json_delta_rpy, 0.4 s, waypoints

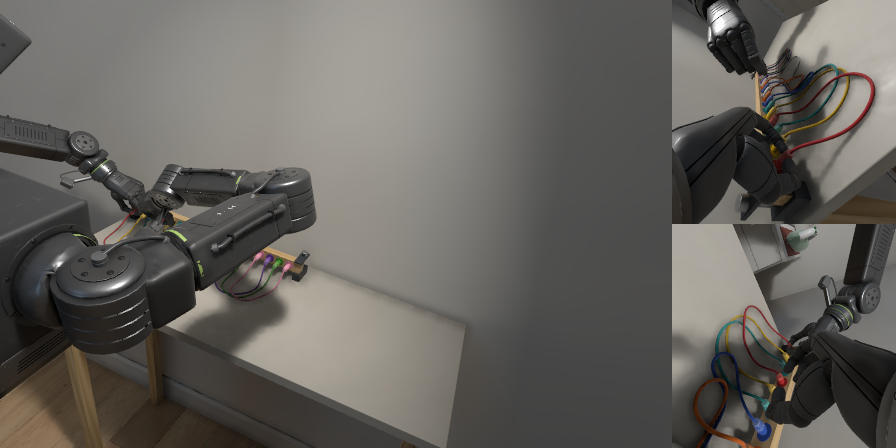R 509 98 76, 49 3 -87, 0 100 3, 10, tips 14 23 90, 14 56 92, 5 36 62, -8 33 56, -18 33 49. L 558 222 31, 27 -15 -95, 0 99 -16, 3, tips 16 -27 90, 16 -47 93, 6 -37 53, -8 -36 47, -19 -35 43. Base. Camera -201 -528 647, 84 23 -50, 35 -92 16

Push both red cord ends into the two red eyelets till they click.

{"right": {"position": {"x": 0.0, "y": -0.2, "z": 0.1}, "thumb": {"thumb_x": 0.0, "thumb_y": -0.6, "thumb_z": 0.1}, "index": {"index_x": -0.2, "index_y": -0.3, "index_z": 0.0}, "middle": {"middle_x": 0.3, "middle_y": 0.1, "middle_z": 0.0}, "ring": {"ring_x": 0.0, "ring_y": 0.1, "ring_z": -0.7}, "little": {"little_x": 0.2, "little_y": 0.0, "little_z": -0.4}}, "left": {"position": {"x": -7.3, "y": 1.0, "z": -0.7}, "rotation": {"roll": 3.5, "pitch": -7.2, "yaw": 0.8}, "grip": 0.12, "thumb": {"thumb_x": 0.1, "thumb_y": 4.0, "thumb_z": -0.1}, "index": {"index_x": -0.5, "index_y": -5.2, "index_z": -0.3}, "middle": {"middle_x": 0.0, "middle_y": 0.0, "middle_z": -0.1}, "ring": {"ring_x": -0.1, "ring_y": -0.2, "ring_z": -0.2}, "little": {"little_x": 0.5, "little_y": -0.2, "little_z": 0.7}}}
